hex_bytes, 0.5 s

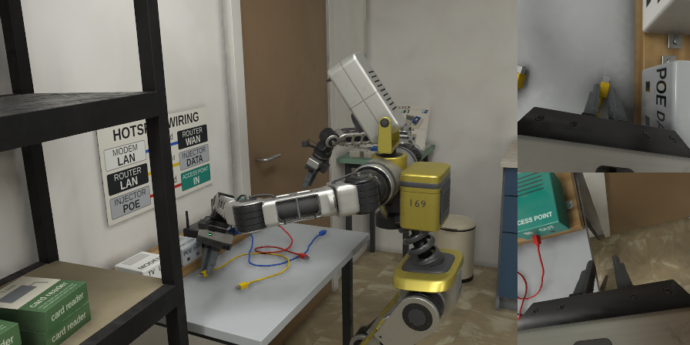R 165 526 1991, -39 89 23, 50 0 87, 31. L -193 652 1502, -29 90 -31, -74 0 67, 15. Base. Camera 1476, -1 23 97, 100 5 0

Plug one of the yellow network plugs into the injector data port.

800800800800800800B818A37FD62E641818BD2FFF800800800
